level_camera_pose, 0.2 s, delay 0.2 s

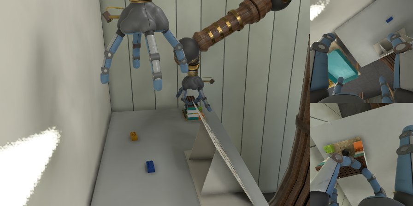R 192 668 1650, 0 100 0, -83 0 -56, 12, tips 0 -16 162, 141 0 162, 0 16 161, -142 0 161. L -35 219 783, 0 100 0, -29 0 96, 195, tips 0 110 179, 110 0 179, 0 -110 179, -110 0 179. Camera 769, -2 37 93, 100 5 0
R548667662500600500417500444012t500500500i500500500m500500500r500500500 L491555446500600500471500596195t500500500i500500500m500500500r500500500

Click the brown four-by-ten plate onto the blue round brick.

R548664665500600500417500444013t500500501i503500498m500500501 L492554446500600500471500596195
